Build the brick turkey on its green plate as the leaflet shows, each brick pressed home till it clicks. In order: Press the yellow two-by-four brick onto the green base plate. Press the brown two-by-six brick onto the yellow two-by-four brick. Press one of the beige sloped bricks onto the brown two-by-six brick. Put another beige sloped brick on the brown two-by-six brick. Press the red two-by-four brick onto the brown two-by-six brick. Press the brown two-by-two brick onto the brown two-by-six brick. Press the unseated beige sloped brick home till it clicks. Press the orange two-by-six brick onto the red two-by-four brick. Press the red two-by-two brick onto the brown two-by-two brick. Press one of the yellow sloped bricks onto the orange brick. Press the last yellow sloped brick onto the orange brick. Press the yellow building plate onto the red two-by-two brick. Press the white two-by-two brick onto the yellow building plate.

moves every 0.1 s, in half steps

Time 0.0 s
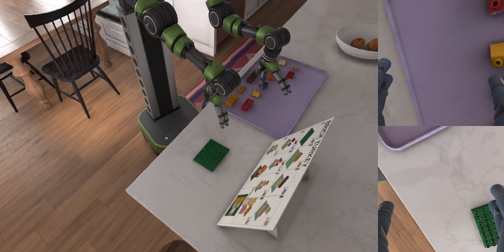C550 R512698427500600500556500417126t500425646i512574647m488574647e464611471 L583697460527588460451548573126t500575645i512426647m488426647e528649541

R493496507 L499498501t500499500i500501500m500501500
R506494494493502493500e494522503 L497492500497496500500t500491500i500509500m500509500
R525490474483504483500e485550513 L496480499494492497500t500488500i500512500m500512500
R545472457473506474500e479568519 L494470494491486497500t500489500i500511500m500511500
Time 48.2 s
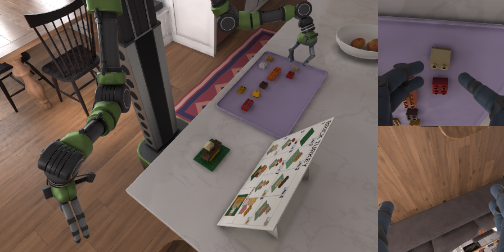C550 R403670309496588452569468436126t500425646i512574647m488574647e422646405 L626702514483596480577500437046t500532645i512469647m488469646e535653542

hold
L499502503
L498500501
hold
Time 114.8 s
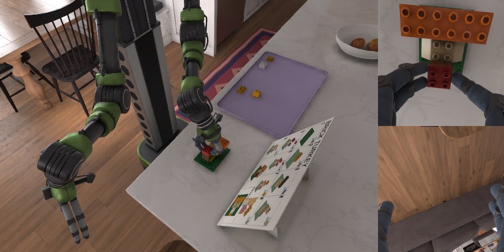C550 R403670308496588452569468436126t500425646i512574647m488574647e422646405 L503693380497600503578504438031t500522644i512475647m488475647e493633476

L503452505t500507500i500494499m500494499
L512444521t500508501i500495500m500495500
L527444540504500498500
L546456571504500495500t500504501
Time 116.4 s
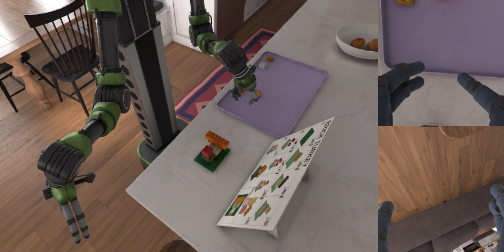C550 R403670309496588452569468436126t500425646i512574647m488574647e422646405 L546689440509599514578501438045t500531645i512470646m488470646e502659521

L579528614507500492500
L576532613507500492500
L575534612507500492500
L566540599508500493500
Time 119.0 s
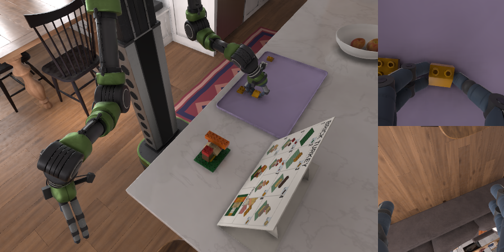C550 R403670309496588452569468436126t500425646i512574647m488574647e422646405 L566710468515597522581501441029t500523645i512478647m488477647e498662540

Lt500497499i500504499m500501500
Lt500490497i500508498m500505499
Lt500484494i500512496m500510497
L500500504t500484494i500513495m500512496
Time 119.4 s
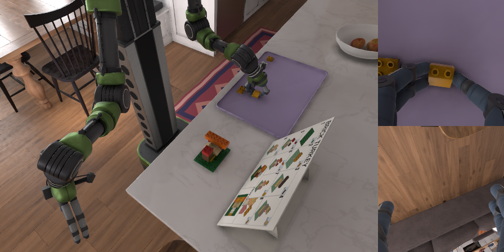C550 R403670309496588452569468436126t500425646i512574647m488574647e422646405 L566710468515597521581501441027t500522645i512478647m488477646e498662540

L500492504i500514496
L499482503499496498500
L497466499496480497500t500491497i500510497m500508498
L493456492495462496500t500491498
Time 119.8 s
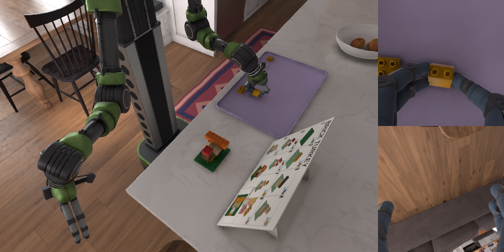C550 R403670309496588452569468436126t500425646i512574647m488574647e422646405 L566708468515597521583500444027t500521644i512478647m488477646e498662540

L487450484490442494500
L479452475484428491500
L474456469476420490500
L469462465473418492500
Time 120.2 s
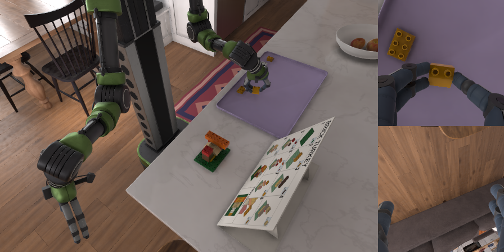C550 R403670308496588452569468436126t500425646i512574647m488574647e422646405 L563700464511598518598493479027t500522645i512479647m488478646e501662534

L468466463469418494500
L467468461464420497500
L468470463458422498500
L469474465453426501500
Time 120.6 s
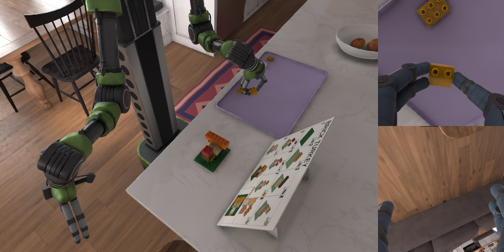C550 R403670308496588452569468436126t500425646i512574647m488574647e422646405 L557694457509600502595491528027t500522645i512479647m488478646e502661528

L467476465450430505500
L467478465446432509500
L467478465443434513500
L467478465442436518500
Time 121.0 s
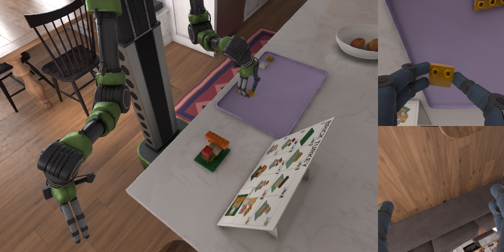C550 R403670309496588452569468436126t500425646i512574647m488574647e422646405 L552691451510597478579506561027t500522645i512479647m488478646e501661529

L467480465441440526500
L469480465442442532500
L471480459444444540500
L471480452450446546500
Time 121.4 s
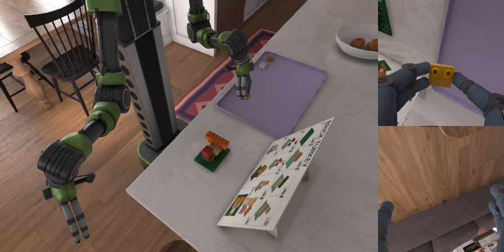C550 R403670309496588452569468436126t500425646i512574647m488574647e422646405 L546687442509584447545544577027t500522645i512479647m488478646e500662533

L477480437455446552500
L480480422461446558500t500488496i500511497m500509498
L479480420466448562500t500486495i500512496m500510497
L474480428470448566500t500485495i500513496m500511497
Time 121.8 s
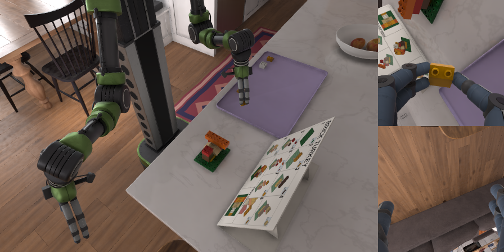C550 R403670309496588452569468436126t500425646i512574647m488574647e422646405 L542683429503571429502571571027t500522645i512479647m488478646e503661529

L468482442478448567500
L462484452487446569500
L458484461498446567500
L456484469507446567500
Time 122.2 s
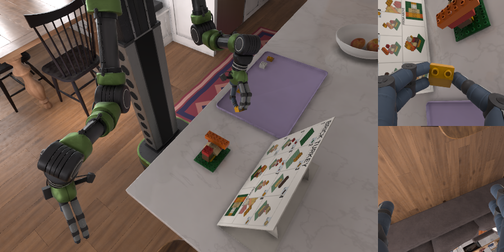C550 R403670309496588452569468436126t500425646i512574647m488574647e422646405 L536680419501565424453568557026t500522645i512479647m488478646e506660525

L454488482515444565500
L454488491520442562500
L454490491526440559500
L458490482529436553500
